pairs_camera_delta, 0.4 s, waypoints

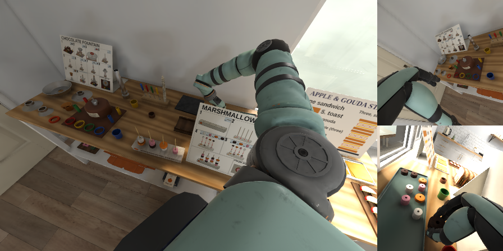R 172 -86 719, 13 42 90, 78 52 -36, 19, tips 14 23 104, 18 54 105, 3 55 105. L -349 -51 123, -7 62 78, 62 64 -46, 81, tips 13 10 103, 18 -89 104, 3 -90 105. Base. Head -39 47. Camera 606, 6 -62 -78

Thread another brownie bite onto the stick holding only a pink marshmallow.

R: position x=+98 y=+9 z=+27 rotation rx=-0.4 ry=+5.0 rz=+6.4 grip=-15 thumb thumb_x=+1 thumb_y=+10 thumb_z=-3 index index_x=+0 index_y=-6 index_z=-2 middle middle_x=+0 middle_y=-5 middle_z=-2 | L: position x=-1 y=+0 z=+0 rotation rx=-0.1 ry=+0.1 rz=-0.1 | base forward=+0 left=-1 turn_left=+0.0
